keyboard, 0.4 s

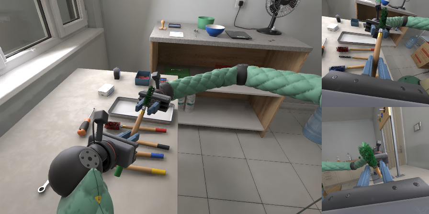R -37 340 447, -31 -26 -91, -94 -4 33, 30. L -68 377 366, 34 42 84, 93 0 -38, 16. Camera 577, 3 59 81, 100 -4 0

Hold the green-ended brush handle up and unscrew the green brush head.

R> d6 r2 s4 k11 e21 l28 L> x16
